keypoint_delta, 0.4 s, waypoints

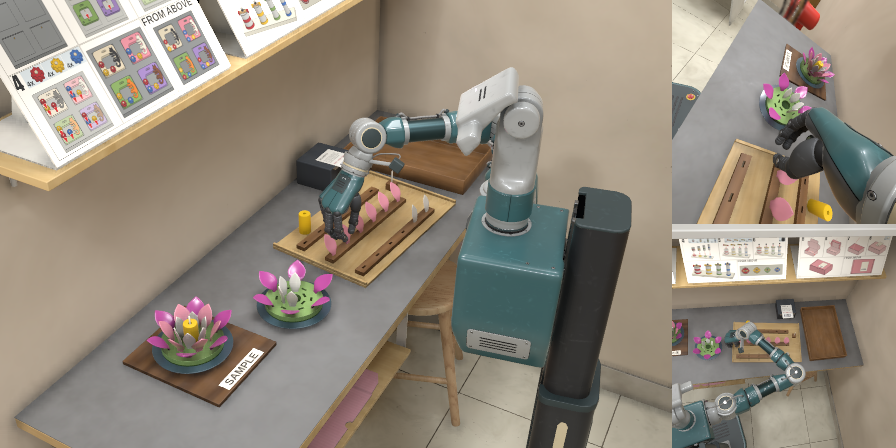R 22 1003 1460, 9 99 8, -71 12 -70, 13, tips 15 33 124, 23 60 125, 7 61 125, -10 40 66, -22 39 60. Base. Camera 1125, 0 56 83, 100 0 0

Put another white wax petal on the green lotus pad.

R562501588518498479495500501t500498500i500502500m500502500r500500500l501499499 B500500500
